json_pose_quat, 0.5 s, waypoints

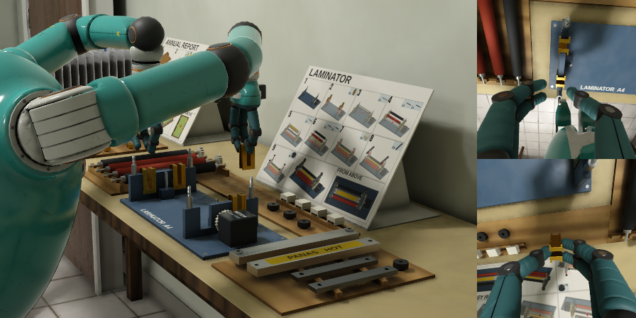R 585 88 914, 2 0 -100, 9 100 0, 13, tips 0 -15 144, 12 15 146, -12 14 146. L 379 157 927, -2 2 -100, 1 -100 -2, 30, tips 0 24 145, 12 -23 146, -12 -23 146. Base. Camera -274 -1378 1308, 48 84 -24, 87 -50 0
{"right": {"position": [0.585, 0.088, 0.914], "rotation": [0.009, 0.043, 0.999, -0.001], "gripper": 0.013, "thumb": [0.000, -0.015, 0.144], "index": [0.012, 0.015, 0.146], "middle": [-0.012, 0.014, 0.146]}, "left": {"position": [0.379, 0.157, 0.927], "rotation": [0.012, -1.000, -0.003, 0.008], "gripper": 0.030, "thumb": [0.000, 0.024, 0.145], "index": [0.012, -0.023, 0.146], "middle": [-0.012, -0.023, 0.146]}, "base": [0.000, 0.000, 0.000]}

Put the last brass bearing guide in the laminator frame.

{"right": {"position": [0.507, 0.012, 0.946], "rotation": [0.005, 0.028, 1.000, 0.005], "gripper": 0.000, "thumb": [0.000, -0.002, 0.139], "index": [0.012, 0.002, 0.141], "middle": [-0.012, 0.003, 0.142]}, "left": {"position": [0.422, 0.256, 0.936], "rotation": [0.007, -1.000, -0.001, 0.006], "middle": [-0.012, -0.024, 0.146]}}
